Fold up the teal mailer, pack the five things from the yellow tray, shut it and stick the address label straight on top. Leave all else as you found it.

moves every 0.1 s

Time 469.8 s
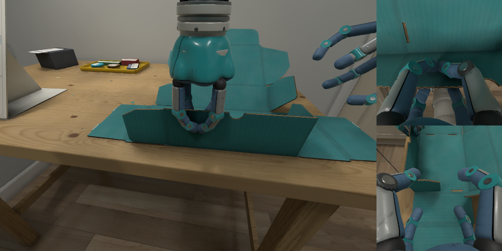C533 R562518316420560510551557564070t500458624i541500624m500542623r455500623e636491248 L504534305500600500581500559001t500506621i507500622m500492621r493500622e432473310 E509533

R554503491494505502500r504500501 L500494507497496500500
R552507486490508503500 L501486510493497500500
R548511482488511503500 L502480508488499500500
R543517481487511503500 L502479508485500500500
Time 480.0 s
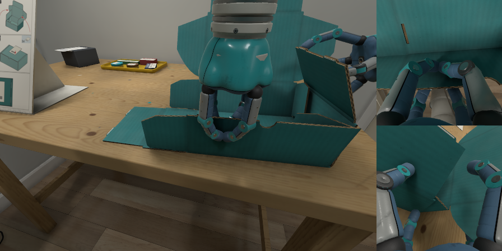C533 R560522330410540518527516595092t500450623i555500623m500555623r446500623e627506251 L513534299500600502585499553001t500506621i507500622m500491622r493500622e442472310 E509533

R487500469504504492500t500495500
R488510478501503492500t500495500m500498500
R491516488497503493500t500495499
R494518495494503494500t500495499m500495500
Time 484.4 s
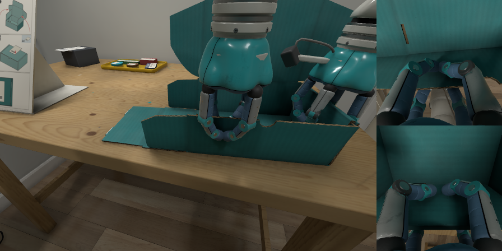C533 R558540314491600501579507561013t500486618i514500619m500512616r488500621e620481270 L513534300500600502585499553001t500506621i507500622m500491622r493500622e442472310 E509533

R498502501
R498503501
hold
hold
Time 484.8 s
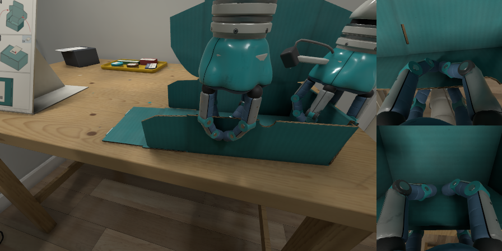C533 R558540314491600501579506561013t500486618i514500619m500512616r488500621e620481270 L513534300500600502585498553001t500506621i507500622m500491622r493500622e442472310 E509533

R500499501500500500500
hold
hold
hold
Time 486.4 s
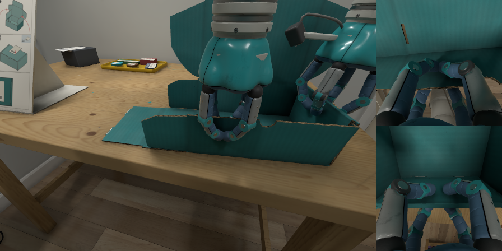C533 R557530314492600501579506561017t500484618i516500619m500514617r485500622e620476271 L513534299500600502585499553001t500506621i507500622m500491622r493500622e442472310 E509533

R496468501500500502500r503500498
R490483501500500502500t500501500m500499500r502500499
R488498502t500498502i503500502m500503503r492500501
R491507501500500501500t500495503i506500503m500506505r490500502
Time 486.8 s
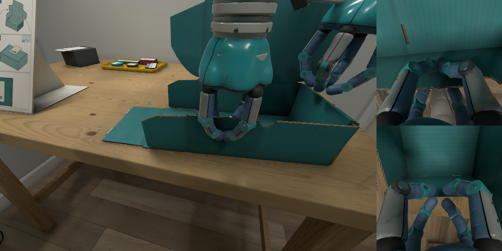C533 R554522314490600501579507561017t500484619i516500619m500514617r486500621e618473273 L513534300500600502585498553001t500506621i507500622m500491622r493500622e442472310 E509533

R497511501t500493504i507500504m500508505r490500502
R499512500t500494503
R500512500i503500501m500504502r495500501
Rm500505502r493500502
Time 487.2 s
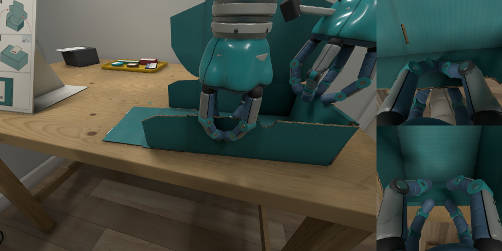C533 R553525315489599502579507561028t500477623i522500623m500519620r482500620e618475273 L514534300501600502585498553001t500506621i507500622m500492622r493500622e442472310 E509533

Ri501500500m500506503r492500503
R501509500m500507504r491500504
Rm500508504r490500505
Rm500509504r489500505
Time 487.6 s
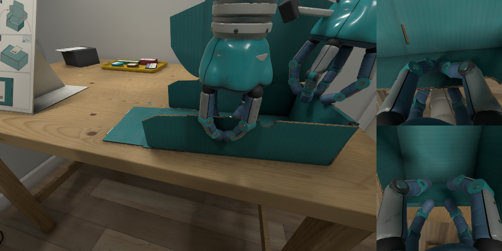C533 R552525315490599502579507561028t500477623i523500623m500519621r481500620e618475274 L514534300501600502585498553001t500506621i507500622m500492622r493500622e442472310 E509533

Rm500510504r488500505
Rm500511504r487500505 Lt500479484i470500473m500531474r530500473
R502500499m500512505r485500506 L499502499t500491494i485500491m500515491r515500491
R502489499499501500500m500513505r484500506 L499496499t500501500i501500500m500499500r499500500
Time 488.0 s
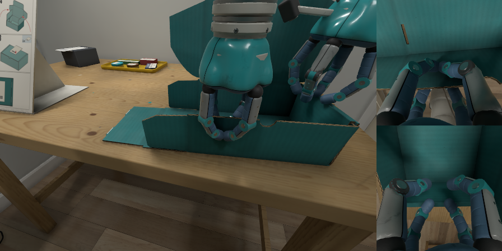C533 R552525315490599501579507561030t500477623i523500623m500520622r480500622e617474274 L514534300501600502585498553002t500507621i507500622m500492622r493500622e442472310 E509533

R503482495499509499500m500512504r485500505 L499494499t500502500i502500500m500498500r498500500
R502480490499519499500m500502500 Lt500503500i503500500m500497500r498500500
R500485486499527498500t500499500i501500500m500495498r505500498 L500496499t500503500i503500500m500496500r497500500
R501490486498530497500r509500497 Lt500511501i512500500m500489501r489500500
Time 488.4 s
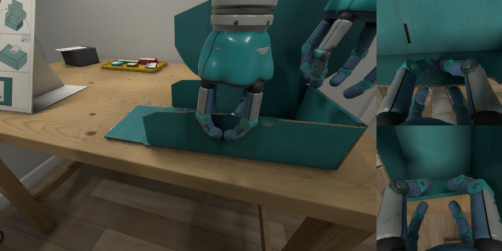C533 R553518311492600502592506539039t500477623i523500623m500529625r467500626e618470273 L513533299500600501585499552009t500511622i510500622m500488622r489500623e442471310 E509533

R500493486498531496500r509500497 L501489500501498500500t500513501i513500500m500487501r487500500
R499494485497532496500m500498499 L501477500502496499500t500509501i509500501m500491501r491500501
R497495485498532498500 L498469501503497498500t500503501m500497501
R493497486499532499500 L494468501503500496500
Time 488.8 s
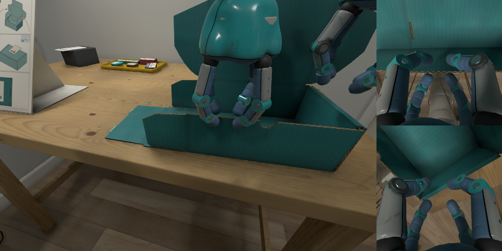C533 R553516305498600501600502494035t500476623i524500623m500525623r475500623e618468273 L513525300501600504583497555031t500522623i521500623m500477623r478500623e441467310 E509533

R488500487500532499500 L487476500504511491500m500501500
R484503487501532500500 L479489499506523487500
R483503487502532500500 L473497499506530485500
R482504488502532501500 L473498498506531484500
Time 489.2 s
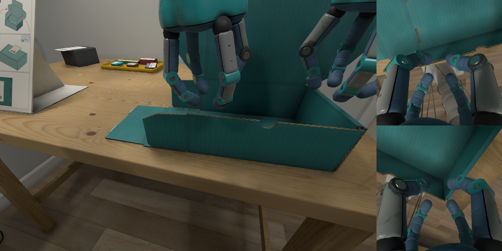C533 R547517300500600503586502449035t500476623i524500623m500524623r475500623e615468275 L506519300520598508593478529030t500522623i522500623m500478623r478500623e424466310 E509533

R483508489502530501500 L473499498506531484500
R485514490502526501500 L473499499506531484500
R491520493501518500500 L473499499506532484500
R496525496 L473501498507531484500
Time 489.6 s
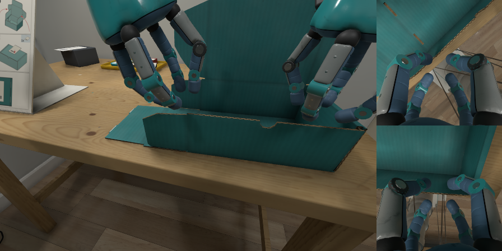C533 R541523296501600505562504421035t500476623i524500623m500524623r475500623e611472278 L495518299546589502588455483030t500522623i522500623m500478623r478500623e398471303 E509533

R499526499500502500500 L472509497509530483500
R500524499 L469519495512528482500
R500515499 L468528494514525482500
L469532493514521482500e461515460
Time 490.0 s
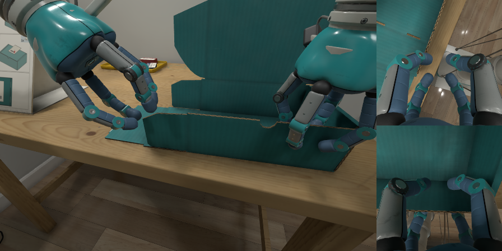C533 R541533296501600505560504420035t500476623i524500623m500524623r475500623e611478277 L483525297566575493559442444030t500522623i522500623m500478623r478500623e377479287 E509533

L473531493513517484500
R500499500 L478527494512514487500
L485518495508510491500
L493507498504505496500
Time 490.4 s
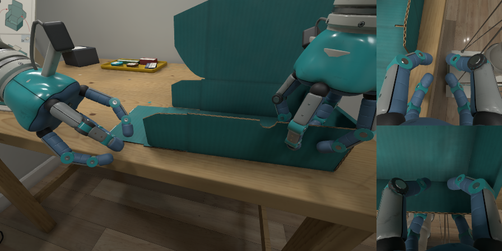C533 R541533296501600505560504420035t500476623i524500623m500524623r475500623e611478277 L474536294578562489535444425030t500522623i522500623m500478623r478500623e367484274 E509533

hold
hold
R500499499
hold
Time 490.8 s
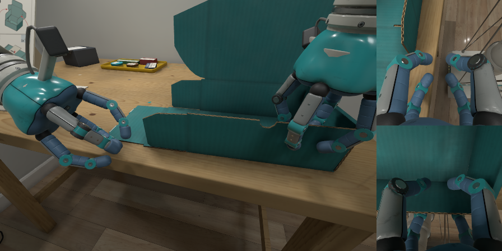C533 R541533296501600505560504420035t500476623i524500623m500524623r475500623e611478277 L473537294578562489533444424030t500522623i522500623m500478623r478500623e367484274 E509533

L500498498
R501498499
Re501496500 L500498498
hold
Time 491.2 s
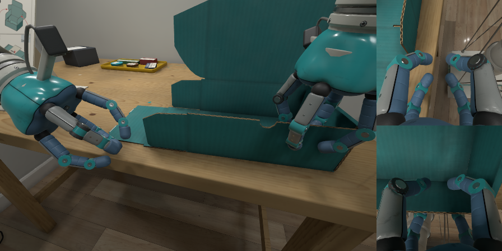C533 R541533296501600505560504420035t500476623i524500623m500524623r475500623e611478277 L473536294578562489534444424030t500522623i522500623m500478623r478500623e367484274 E509533

R500499499
hold
R499499498500501500500t500504500i496500500m500495500r506500499
R499500496500502500500r506500499
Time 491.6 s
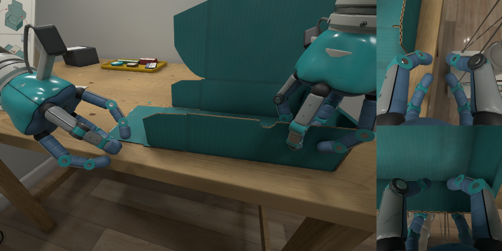C533 R541533296501600505560504420031t500478623i522500623m500523623r478500623e611477277 L473536294578562489534444424030t500522623i522500623m500478623r478500623e367484274 E509533

R499500495500503500500t500504500m500495500r505500500
Rt500504500i496500500m500495500r504500500
R500499499t500504500i496500500m500495500r504500500 L503499498
Rt500504500i496500500m500495500r505500500 L510500494500500499500
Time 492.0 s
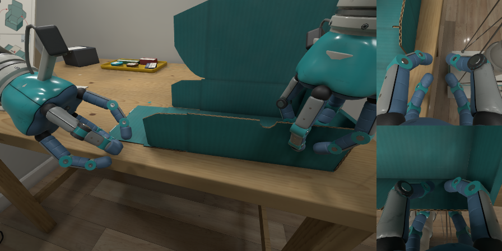C533 R541533295501600505558504418021t500483623i518500623m500517623r483500623e611478277 L474536293578562489533444424030t500522623i522500623m500478623r478500623e367484274 E509533

Rt500504500i496500500m500495500r505500500 L512500493
Rt500504500i496500500m500495500r505500500 L507500496
Rt500504500i496500500m500495500r505500500 L502499498
Rt500505500i496500500m500494500r505500500 L500499499
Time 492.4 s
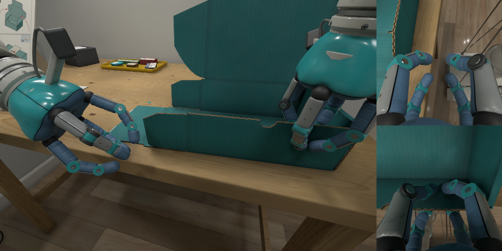C533 R541533295501600505558504418011t500488623i514500623m500512624r488500623e611478277 L477537292578561489533444424030t500522623i522500623m500478623r478500623e369486276 E509533

R504499499t500504500i495500500m500494500r505500500
R511499497500498500500t500505500i495500500m500494499r506500499
R514500495t500499500i495500500m500499499r504500500
R511503495500498500500t500505497i493500496m500491495r508500496
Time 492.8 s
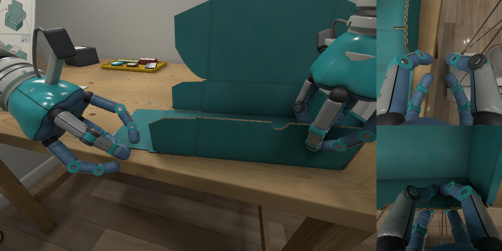C533 R545534294501600505559504420006t500489624i510500624m500509624r491500624e615478275 L477537292578561489533444424030t500522623i522500623m500478623r478500623e369486276 E509533

R505506497t500516490i479500485m500476484r523500484
R502509499t500525482i468500472m500466471r534500469
R501509499t500526479i466500468m500464465r536500464
R502509499r535500465
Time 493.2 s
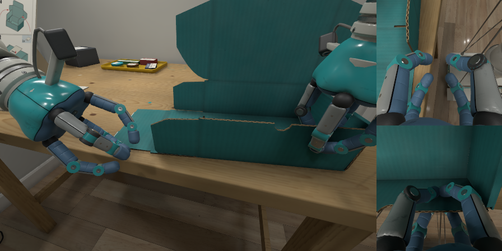C533 R546535294501600506560504420000t500493622i508500622m500507622r493500623e616478274 L477537292578561489533444424030t500522623i522500623m500478623r478500623e369486276 E509533

hold
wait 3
L501499501
L501499502
hold
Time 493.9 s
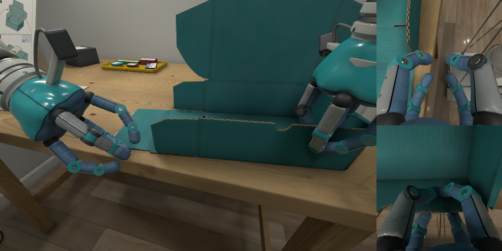C533 R546535294501600506560504420000t500493621i508500622m500507622r493500623e616478274 L477537292578561489533444424030t500522623i522500623m500478623r478500623e369486276 E509533

hold
hold
L511499495500498500500
L521499491500497501500
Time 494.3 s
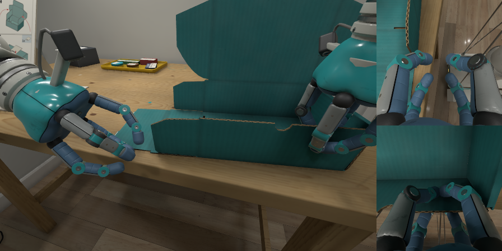C533 R546535294501600506560504420000t500493621i508500622m500507622r493500622e616478274 L480537291578561490534444424030t500522623i521500623m500478623r478500623e370487277 E509533

L528499496500497500500
L529499508
L523500523
L516500536e519501518
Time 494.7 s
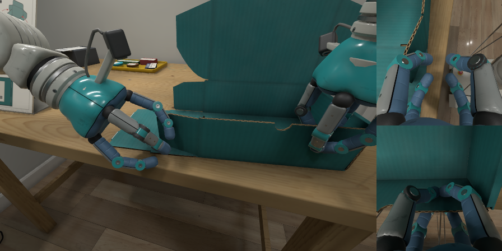C533 R546535294501600506560504420000t500493622i508500622m500507622r493500622e616478274 L490537297579561492536444425030t500522623i521500623m500478623r478500623e378492285 E509533

L515503540i501500500
L520505538
L528506531
L534505523
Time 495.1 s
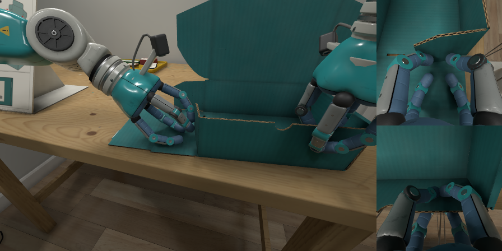C533 R546534294501600506560504420000t500493621i508500622m500507622r493500622e616478274 L500540312579561492535444425029t500521623i520500623m500478623r478500623e388495292 E509533

L539503513i503500501
L543500504i501500500
L544499496t500501500
L542499492
